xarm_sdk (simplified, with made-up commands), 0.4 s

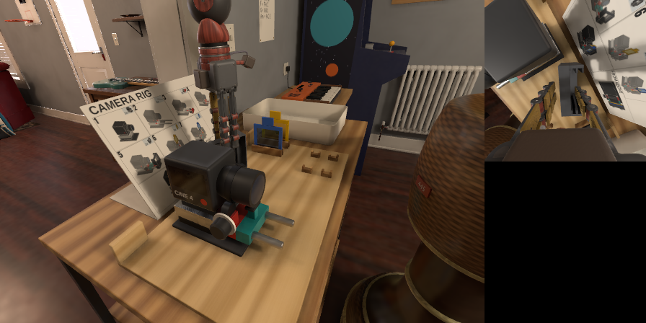R 689 20 160, 0 0 -100, 68 -73 -1, 43. Camera 542 529 394, 17 -85 -50, -98 -17 -6
arm.set_servo_cartesian([688.8, 20.0, 159.5, -179.7, -0.1, 43.0])
arm.set_gripper_position(277)

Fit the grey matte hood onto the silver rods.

arm.set_servo_cartesian([688.5, 19.8, 159.3, -179.7, -0.1, 43.0])
arm.set_gripper_position(71)
